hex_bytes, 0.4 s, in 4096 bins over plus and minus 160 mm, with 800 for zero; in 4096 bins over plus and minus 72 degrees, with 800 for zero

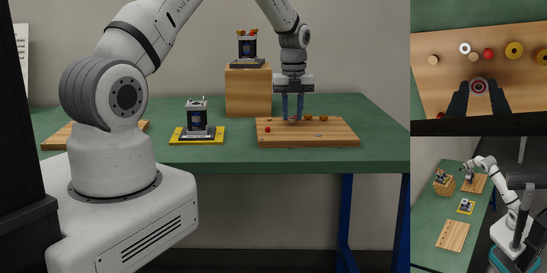R 238 334 1125, 0 100 0, 100 0 -8, 29. Base. Camera 383, -1 33 95, 100 4 0

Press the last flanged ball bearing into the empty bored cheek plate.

7874815AA800800800FFF800800800
